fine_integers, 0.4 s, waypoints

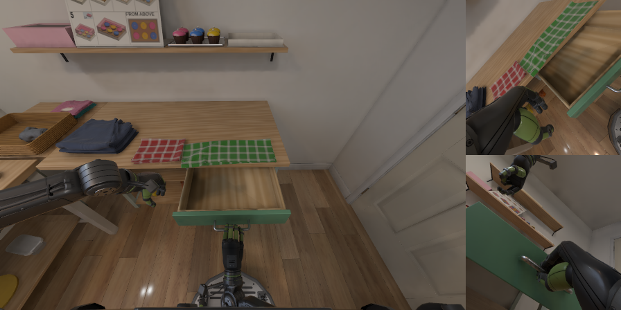R 330 21 774, 95 1 -30, 30 3 95, 0, tips 15 40 124, 20 52 126, 4 46 123, -13 49 122, -29 54 110. L 371 267 938, -17 3 -98, -97 17 18, 32, tips 15 -24 125, 21 -71 126, 4 -71 125, -9 -33 67, -20 -34 63. Base. Head 0 46. Camera 104 4 1430, 70 0 -72, 0 -100 0
32972,2060,77445,14005,14549,10364,0,1533,3970,12419,1972,5152,12593,447,4632,12349,-1258,4903,12153,-2885,5350,10972,37107,26670,93765,19479,-23080,-2050,3173,1525,-2442,12462,2120,-7147,12574,413,-7084,12539,-936,-3301,6656,-1976,-3372,6266,0,0,0,13,7990

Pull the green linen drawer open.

32284,2065,77380,14056,14540,10416,0,1665,6009,11606,1955,3726,12023,461,4443,12240,-1163,4604,11982,-2788,4944,10746,37070,26642,93797,19480,-23084,-2055,3152,1532,-2465,12492,2121,-7165,12577,416,-7096,12592,-970,-3294,6678,-1847,-3401,6236,-2076,33,-1,20,7990
